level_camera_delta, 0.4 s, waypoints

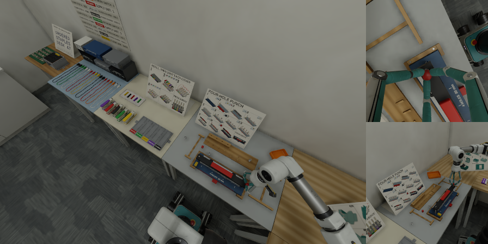R 365 918 155, 0 100 0, -100 0 5, 12, tips 0 -12 198, 10 6 198, -12 6 199. Base. Camera 1045, 0 85 53, 100 1 0

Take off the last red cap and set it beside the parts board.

R501491502500500500497t500515494i479489490m523486489 B500500500
